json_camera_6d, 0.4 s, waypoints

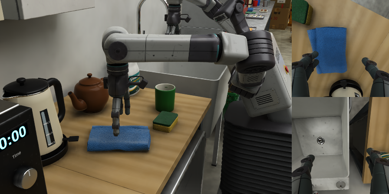R 135 -269 1387, 1 92 40, -42 37 -83, 126, tips 0 -75 146, 12 74 147, -12 74 147. L -76 68 845, 1 92 40, -10 40 -91, 109, tips 0 64 146, 12 -62 147, -12 -63 147. Camera 501, 0 -92 -40
{"right": {"position": [0.135, -0.269, 1.387], "rotation": [0.910, 0.162, -0.382, -0.415, 0.369, -0.832], "gripper": 0.126, "thumb": [0.000, -0.075, 0.146], "index": [0.012, 0.074, 0.147], "middle": [-0.012, 0.074, 0.147]}, "left": {"position": [-0.076, 0.068, 0.845], "rotation": [0.995, 0.031, -0.095, -0.100, 0.398, -0.912], "gripper": 0.109, "thumb": [0.000, 0.064, 0.146], "index": [0.012, -0.062, 0.147], "middle": [-0.012, -0.063, 0.147]}}

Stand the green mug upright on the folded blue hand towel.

{"right": {"position": [0.135, -0.269, 1.387], "rotation": [0.910, 0.163, -0.381, -0.414, 0.368, -0.832], "gripper": 0.126, "thumb": [0.000, -0.075, 0.146], "index": [0.012, 0.074, 0.147], "middle": [-0.012, 0.074, 0.147]}, "left": {"position": [-0.018, -0.017, 0.924], "rotation": [0.864, 0.198, -0.463, -0.504, 0.342, -0.793], "gripper": 0.110, "thumb": [0.000, 0.064, 0.146], "index": [0.012, -0.063, 0.147], "middle": [-0.012, -0.063, 0.147]}}
